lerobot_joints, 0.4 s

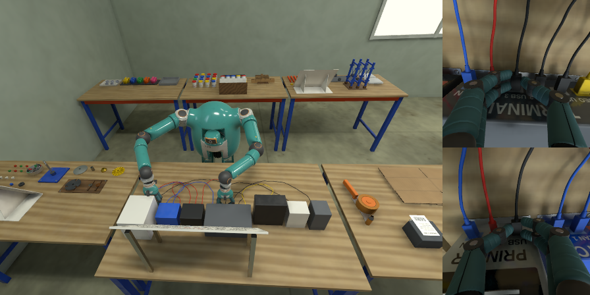R joints 82 62 -71 72 87 -75 -62, 602 -332 912, 17 2 -98, 0 100 2, 11, tips 0 -13 144, 12 15 146, -12 14 145. L joints 87 31 -62 58 77 -89 -47, 602 103 909, 5 -2 -100, -1 100 -2, 12, tips 0 14 144, 12 -14 146, -12 -14 146. Torso joints 472. Base. Camera 1351 169 1966, -78 -7 -63, -6 100 -4
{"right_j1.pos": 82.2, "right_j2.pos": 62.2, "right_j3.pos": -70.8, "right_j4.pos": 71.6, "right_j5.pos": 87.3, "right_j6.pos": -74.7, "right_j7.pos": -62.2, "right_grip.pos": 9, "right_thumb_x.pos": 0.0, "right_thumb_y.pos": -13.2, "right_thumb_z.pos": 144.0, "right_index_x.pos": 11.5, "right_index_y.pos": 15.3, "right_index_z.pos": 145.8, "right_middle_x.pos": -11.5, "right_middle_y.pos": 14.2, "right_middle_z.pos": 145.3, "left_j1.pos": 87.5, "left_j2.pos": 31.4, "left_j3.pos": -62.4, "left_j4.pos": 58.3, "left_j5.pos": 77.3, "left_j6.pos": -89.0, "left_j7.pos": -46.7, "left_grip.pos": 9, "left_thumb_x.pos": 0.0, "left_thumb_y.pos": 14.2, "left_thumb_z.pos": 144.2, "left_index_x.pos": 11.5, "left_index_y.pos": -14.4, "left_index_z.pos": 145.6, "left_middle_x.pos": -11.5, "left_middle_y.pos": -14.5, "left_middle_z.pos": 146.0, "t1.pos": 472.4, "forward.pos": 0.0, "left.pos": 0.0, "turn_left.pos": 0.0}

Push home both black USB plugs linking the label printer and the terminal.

{"right_j1.pos": 81.8, "right_j2.pos": 63.1, "right_j3.pos": -70.6, "right_j4.pos": 73.5, "right_j5.pos": 86.8, "right_j6.pos": -74.1, "right_j7.pos": -61.1, "right_grip.pos": 0, "right_thumb_x.pos": 0.0, "right_thumb_y.pos": 15.8, "right_thumb_z.pos": 126.9, "right_index_x.pos": 11.5, "right_index_y.pos": -10.8, "right_index_z.pos": 133.1, "right_middle_x.pos": -11.5, "right_middle_y.pos": -8.6, "right_middle_z.pos": 134.3, "left_j1.pos": 87.0, "left_j2.pos": 32.4, "left_j3.pos": -62.2, "left_j4.pos": 60.8, "left_j5.pos": 76.9, "left_j6.pos": -88.9, "left_j7.pos": -45.1, "left_grip.pos": 0, "left_thumb_x.pos": 0.0, "left_thumb_y.pos": -12.8, "left_thumb_z.pos": 129.3, "left_index_x.pos": 11.5, "left_index_y.pos": 7.6, "left_index_z.pos": 135.6, "left_middle_x.pos": -11.5, "left_middle_y.pos": 8.2, "left_middle_z.pos": 135.0, "t1.pos": 472.6, "forward.pos": 0.5, "left.pos": 0.0, "turn_left.pos": 0.0}
